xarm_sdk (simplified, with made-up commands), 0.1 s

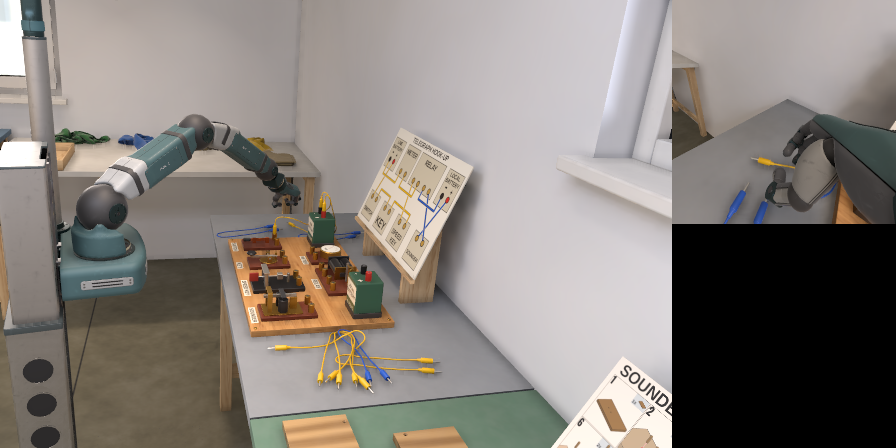R 679 485 92, -2 47 -89, 100 8 2, 11, tips 17 28 106, 18 65 108, 6 43 74. Base. Camera 14 -1443 755, 39 86 -33, 92 -39 7
arm.set_servo_cartesian([679.1, 485.4, 92.1, 178.4, -27.7, 95.4])
arm.set_gripper_position(98)
arm.move_thumb(17.4, 28.3, 106.4)
arm.move_index(17.7, 65.5, 108.0)
arm.move_middle(6.0, 43.3, 74.3)
base.move(0.0, 0.0, 0.0)

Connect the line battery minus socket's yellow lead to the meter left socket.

arm.set_servo_cartesian([679.3, 485.8, 91.4, 178.5, -27.6, 95.3])
arm.set_gripper_position(96)
arm.move_thumb(17.5, 28.5, 106.4)
arm.move_index(17.8, 66.0, 108.1)
arm.move_middle(6.0, 43.4, 74.6)
base.move(15.7, 0.0, 0.0)
